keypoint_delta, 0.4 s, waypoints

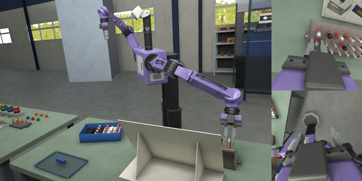R -254 37 1839, 0 100 0, -21 0 98, 94. L 400 536 890, -23 86 -45, -88 0 47, 21. Base. Camera 1478, -2 27 96, 100 8 0

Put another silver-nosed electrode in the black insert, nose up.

R500500500 L500501500518500489481500509 B500500500
